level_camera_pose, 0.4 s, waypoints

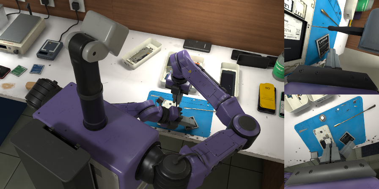R 142 1065 913, 0 100 0, 91 0 -42, 7. L 200 1132 844, 88 47 7, 47 -88 -5, 0. Base. Camera 1165, 0 75 66, 100 0 0
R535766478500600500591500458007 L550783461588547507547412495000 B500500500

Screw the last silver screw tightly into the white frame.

R536766478500600500582500558000
